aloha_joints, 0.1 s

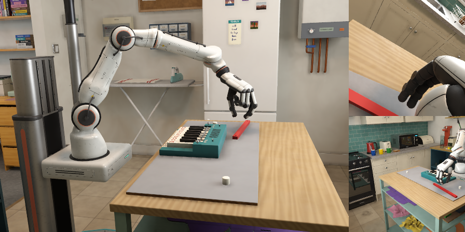R joints -30 23 86 -49 57 45, 690 275 91, -1 -2 -100, 97 -23 -1, 35, tips 22 38 177, 34 94 178, 9 94 178, -14 57 93, -31 56 85. Torso joints 409. Base. Camera 766 -1240 434, -24 94 -22, 97 24 -3
[-0.525, 0.400, 1.497, -0.857, 0.996, 0.787, 0.25, 0.022, 0.038, 0.177, 0.034, 0.094, 0.178, 0.009, 0.094, 0.178, -0.014, 0.057, 0.093, -0.031, 0.056, 0.085, 0.409, 0.000, 0.000, 0.000]

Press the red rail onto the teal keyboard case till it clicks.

[-0.521, 0.434, 1.510, -0.815, 0.877, 0.791, 0.25, 0.022, 0.038, 0.177, 0.033, 0.095, 0.178, 0.009, 0.094, 0.178, -0.014, 0.057, 0.093, -0.030, 0.056, 0.085, 0.409, 0.000, 0.000, 0.000]
